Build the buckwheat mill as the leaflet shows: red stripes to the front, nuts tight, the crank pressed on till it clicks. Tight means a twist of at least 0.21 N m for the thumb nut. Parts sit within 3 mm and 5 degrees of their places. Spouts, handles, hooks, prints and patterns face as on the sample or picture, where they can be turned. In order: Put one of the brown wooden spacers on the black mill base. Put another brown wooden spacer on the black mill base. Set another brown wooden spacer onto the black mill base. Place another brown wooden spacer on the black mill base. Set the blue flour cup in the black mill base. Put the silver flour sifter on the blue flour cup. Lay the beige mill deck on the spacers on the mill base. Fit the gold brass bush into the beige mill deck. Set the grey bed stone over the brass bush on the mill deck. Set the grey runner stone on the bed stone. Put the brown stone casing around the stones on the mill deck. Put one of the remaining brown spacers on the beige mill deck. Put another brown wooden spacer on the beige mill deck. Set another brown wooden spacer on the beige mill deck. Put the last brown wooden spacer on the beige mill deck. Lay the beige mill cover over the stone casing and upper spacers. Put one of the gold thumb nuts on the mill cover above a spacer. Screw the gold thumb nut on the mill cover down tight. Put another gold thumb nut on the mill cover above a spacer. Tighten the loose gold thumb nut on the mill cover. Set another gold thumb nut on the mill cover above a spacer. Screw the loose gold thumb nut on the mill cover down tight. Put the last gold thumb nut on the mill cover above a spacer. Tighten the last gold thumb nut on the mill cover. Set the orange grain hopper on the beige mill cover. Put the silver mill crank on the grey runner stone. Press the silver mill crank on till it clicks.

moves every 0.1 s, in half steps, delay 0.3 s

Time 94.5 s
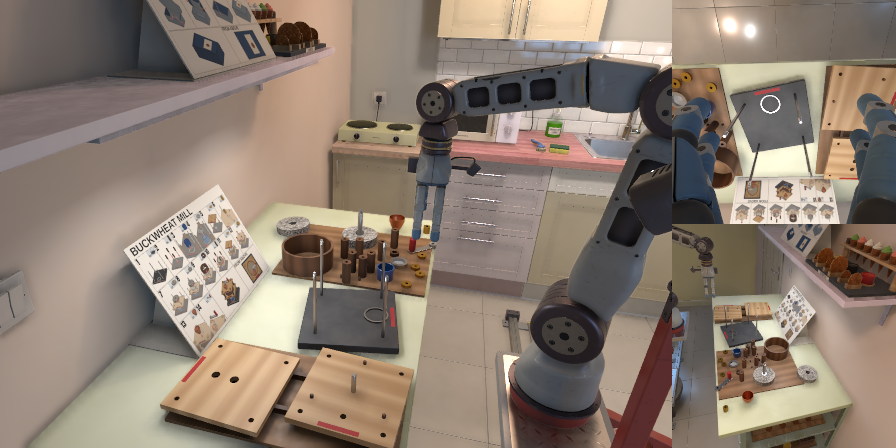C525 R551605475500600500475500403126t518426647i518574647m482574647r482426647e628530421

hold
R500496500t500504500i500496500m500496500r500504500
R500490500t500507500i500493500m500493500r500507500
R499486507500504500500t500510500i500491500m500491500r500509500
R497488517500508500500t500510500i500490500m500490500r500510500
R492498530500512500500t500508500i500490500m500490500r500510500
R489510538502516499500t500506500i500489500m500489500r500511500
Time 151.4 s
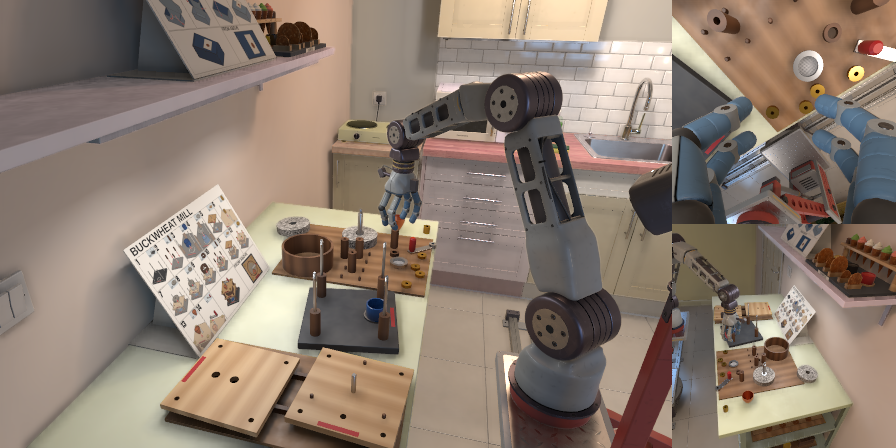C525 R547643553500600499576501565055t518465646i518536646m482536646r482464646e590543477

R503600507501500502500
R503570501
R499536498
hold
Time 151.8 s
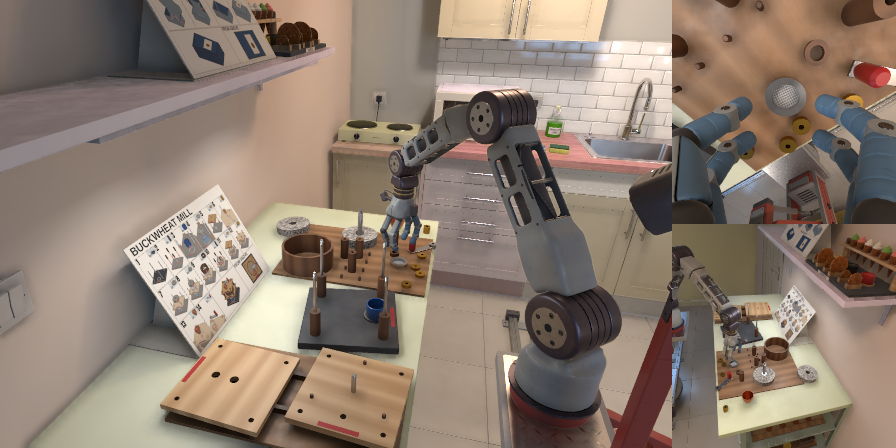C525 R551667563500600499577500564055t518465646i518536646m482536646r482464646e586553491

hold
hold
R500510500
R502518499
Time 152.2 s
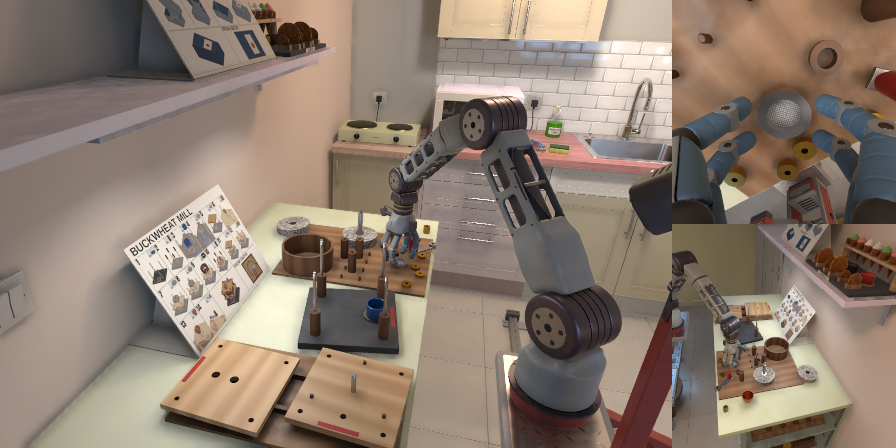C525 R551677563500600499577501564055t518465646i518536646m482536646r482464646e584557495

R502524499
R500520500t500501500i500498500m500499500r500501500
R498516501t500505500i500495500m500495500r500505500
R500508500t500508500i500492500m500492500r500508500
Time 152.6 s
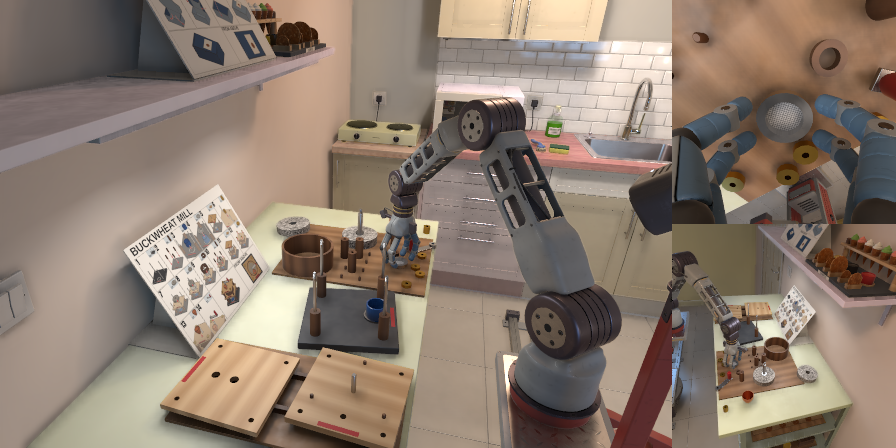C525 R551679562500600499577501564055t518465646i518536646m482536646r482464646e584558495

Rt500505500i500495500m500495500r500504500
Rt500504500i500495500m500495500r500504500
R500498500t500504500i500496500m500496500r500504500
Rt500499500i500499500
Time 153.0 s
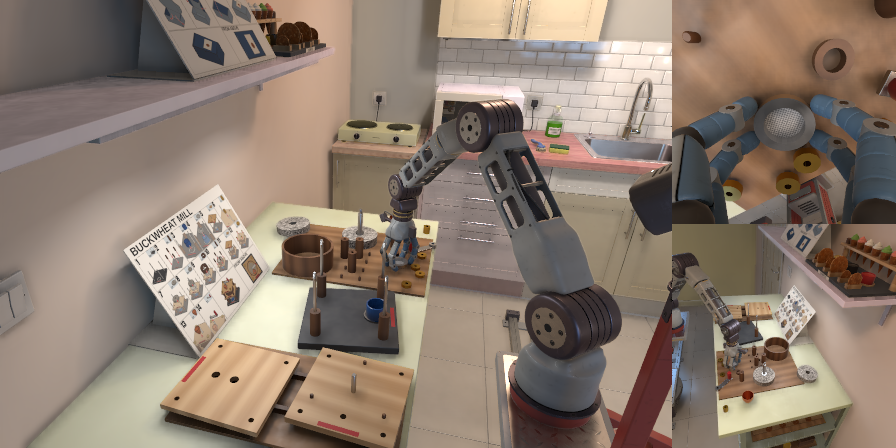C525 R551682562500600500577501564044t518470646i518530647m482530646r482469646e583559497

Rt500504499i500493498m500493499r500506499
Rt500510497i500485495m500486496r500513496
Rt500515496i500479494m500480494r500519494
Ri500481494r500519494
R500496500
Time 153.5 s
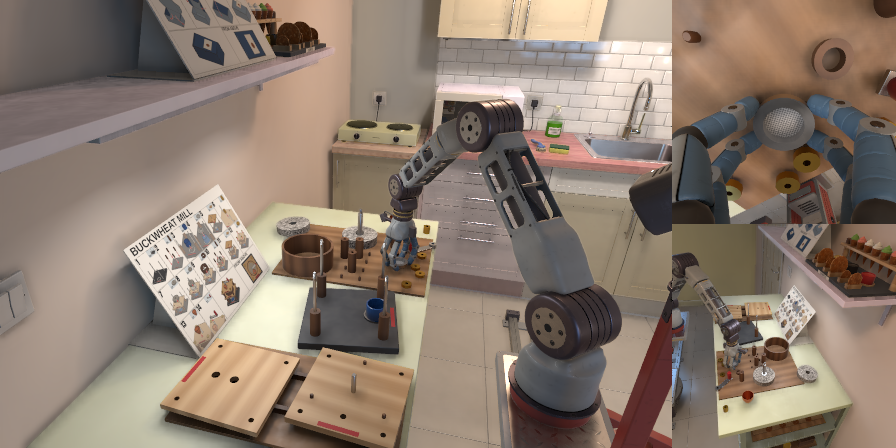C525 R551682562500600500577501564041t518471646i518528647m482528647r482471646e583559497

R500486500i500482495m500483495
R500472500t500509498i500488497m500489497r500512497
R497450495500496500500
R494428483500492500500
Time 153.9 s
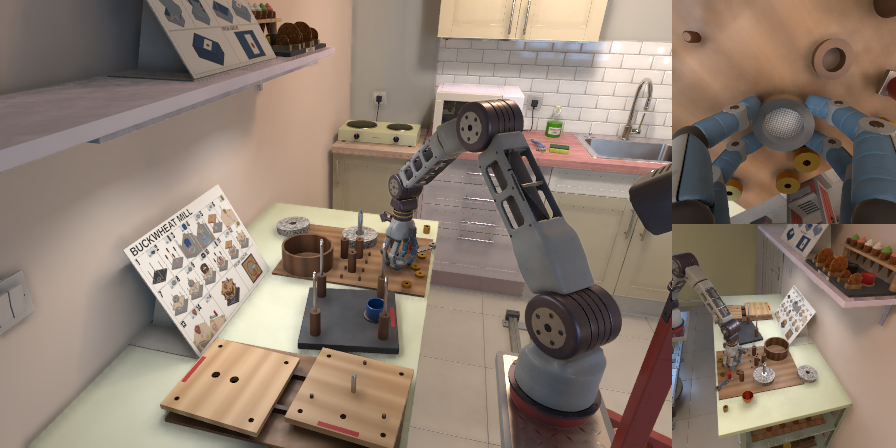C525 R551682562500600500577501564038t518473646i518526646m482526646r482473646e583559496

R487410462500488500500t500510497i500485496m500486496r500514496
R483400444500484500500t500512496i500483495m500484495r500516495
R476400430499482498500t500513496i500481495m500482495r500518495
R473406420497480499500
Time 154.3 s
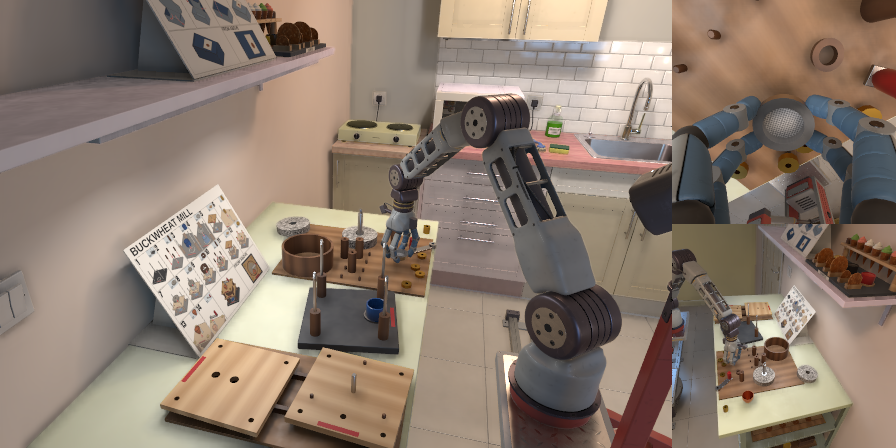C525 R550672561500600500576501566038t519473646i518527646m482527646r482472646e585554492

R471412414498478501500r500518495
R471416410498476501500i500481494
R468422404500476500500
R467430401497476499500
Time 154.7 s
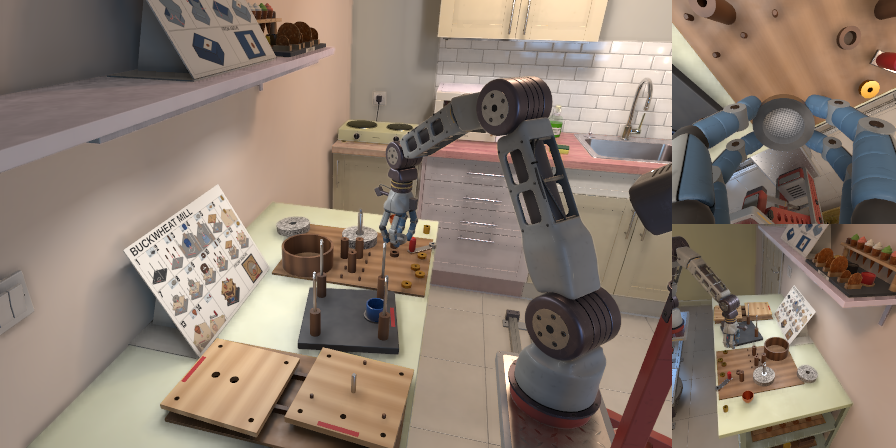C525 R546652548500600500567500574038t519473646i518527646m482526646r482473646e588543476

R466440394497478499500t499510497i500484495m500485495r500515496
R463454392497478499500t499512497i500482495m500483495r500517496
R462468385498480501500t500511497i500484496m500485496r500515496
R461488384498482501500t500512497i500482495m500483495r500517496
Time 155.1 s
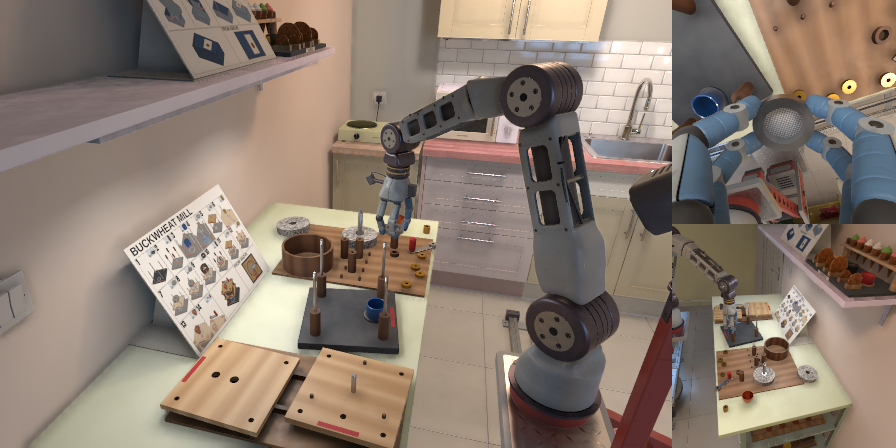C525 R540636528500600500553500585038t519473646i518527646m482526646r482473646e593535459

R464522395498484501500t500513496i500481494m500482494r500518494
R470558412498488501500
R483592449498494501500
R492614479
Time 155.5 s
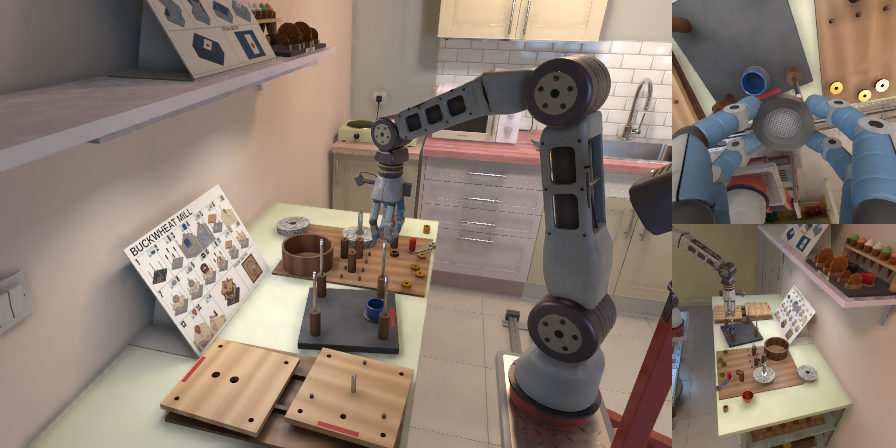C525 R532629505500600499541501591038t519473646i518527646m482526646r482473646e598532446

R499624498
R500618500
R501594502500500500500
R500568500
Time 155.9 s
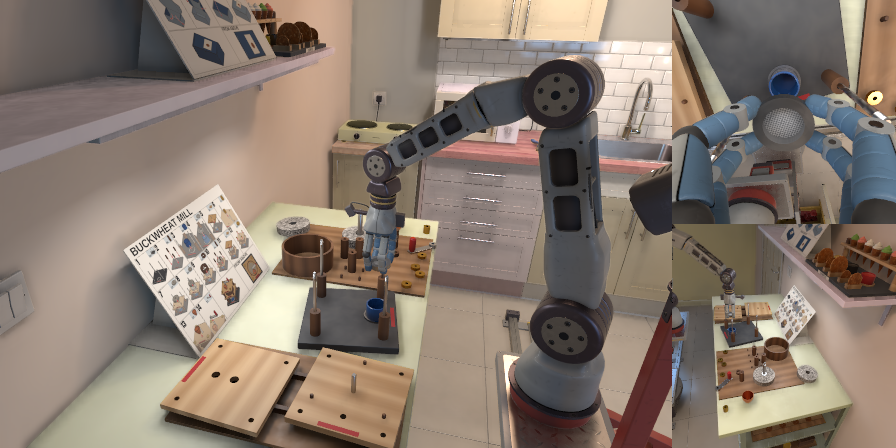C525 R528646493500600499535501594038t519473646i518527646m482526646r482473646e593533446

R502534499
R500512500t499508498i501488497m501489497r501512498
Ri501488497m501489497r501512498
Ri501487497m501488497r501512497
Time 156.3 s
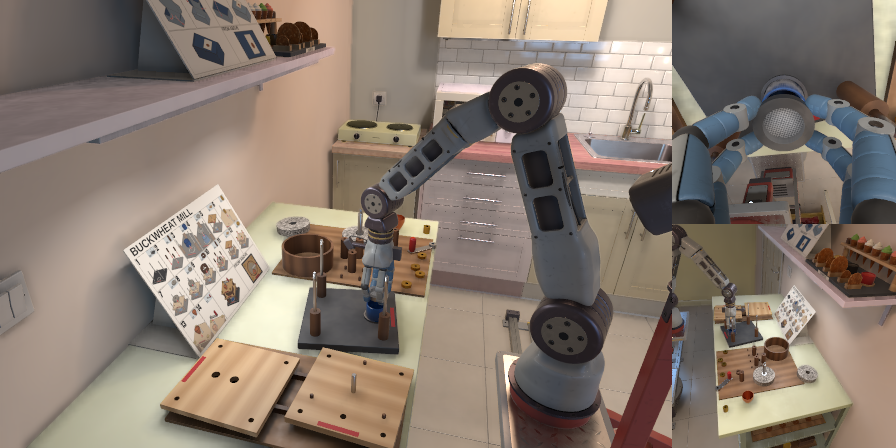C525 R528666493501600498535501594038t519473646i518527646m482526646r482473646e583537454

R500500500i501488497m501488497r501512497
R500504500
R500510500
R500512500
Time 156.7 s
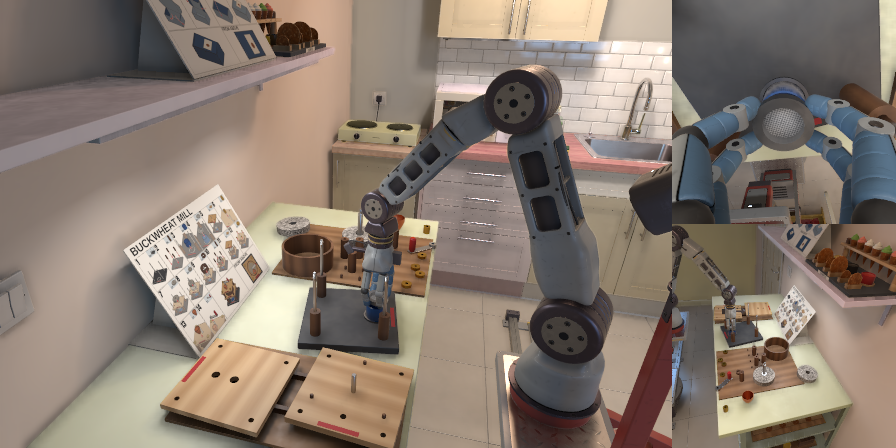C525 R528667493500600498535501594038t518473646i518527646m482527646r482472646e582537454

R500512500
R500510500
R500510500
R500506500
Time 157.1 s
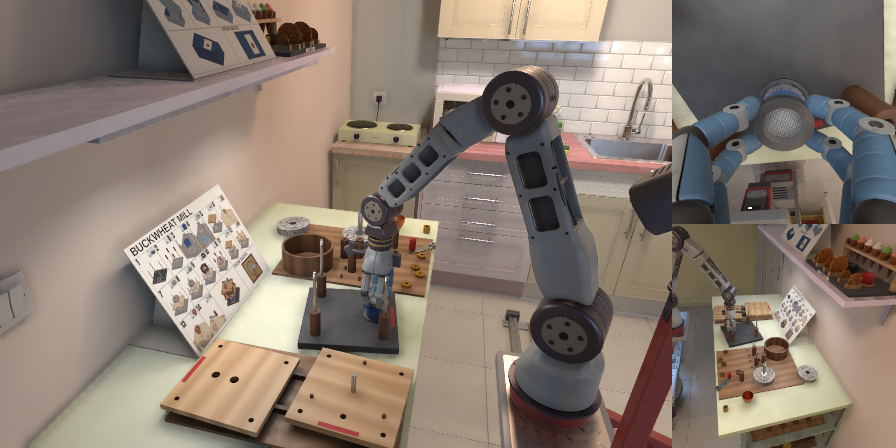C525 R528669493500600498535501594038t518473646i518527646m482527646r482472646e581538455

hold
hold
R500502500t500505499i500494499m500494499r500506499
Rt500501500i500499500m500499500r500501500
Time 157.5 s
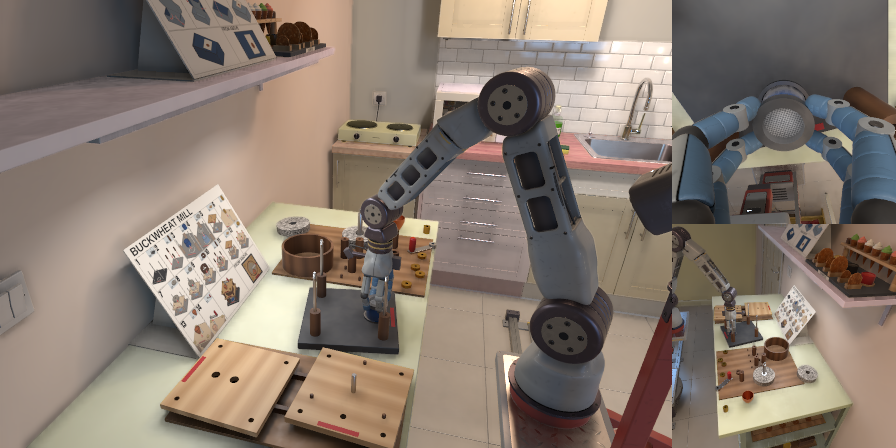C525 R528671493500600499535501594040t518472646i518528647m482527646r482472646e580538456

Rt500499500i500501500m500501500r500499500
hold
Rt500499500i500501500m500501500r500499500
Rt500499500r500499500
R500500500t500495500i500505500m500505500r500495500
Rt500492500i500507500m500508500r500493500
Rt500495500i500506500m500506500r500495500
Ri500503500
